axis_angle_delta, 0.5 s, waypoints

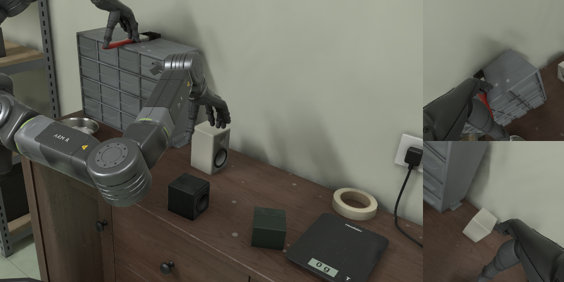R 450 -447 170, 1 0 -100, 100 5 1, 96, tips 15 -13 123, 21 105 125, 4 106 125, -13 106 122, -28 104 102. L 495 -96 326, 0 0 -100, -100 0 0, 96, tips 15 12 123, 21 -106 124, 4 -106 125, -13 -107 122, -28 -104 102. Camera -362 -1068 664, 72 52 -46, 61 -79 6

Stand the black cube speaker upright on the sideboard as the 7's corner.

right position: -9.6 -4.2 -2.2; rotation: -0.06 0.19 0.98 2.7; thumb: 0.0 0.0 0.0; index: 0.0 0.1 0.0; middle: 0.0 0.0 0.0; ring: 0.0 -0.1 0.0; little: 0.0 -0.1 0.1
left position: 0.0 0.0 0.0; rotation: -0.71 -0.67 0.19 0.1
